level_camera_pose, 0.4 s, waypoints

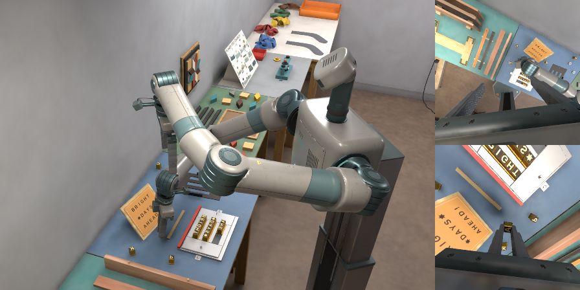R -190 1269 1202, -13 99 -4, 30 0 -95, 19. L -132 815 1096, 0 100 0, -26 0 96, 128. Base. Camera 1359, 2 57 82, 100 -3 0
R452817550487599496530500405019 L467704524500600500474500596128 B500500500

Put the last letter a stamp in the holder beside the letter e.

R488819558492599490578500437000
